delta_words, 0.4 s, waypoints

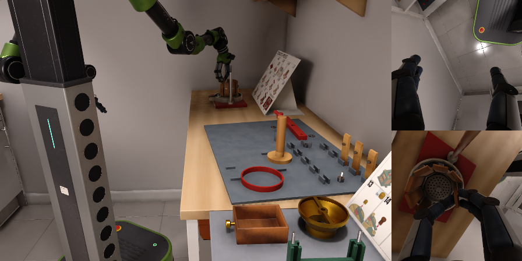R 136 322 1621, -11 95 -28, -77 -26 -58, 3, tips 0 -10 145, 12 10 146, -12 10 146. L -540 454 1414, 15 95 26, -49 30 -82, 126, tips 0 75 145, 12 -74 147, -12 -74 147. Base. Camera 1339, -1 36 93, 100 4 0

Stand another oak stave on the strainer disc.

R down 2 away 3 close 3t500509497i500491496m500493497 L right 0i500500500m500500500 B500500500
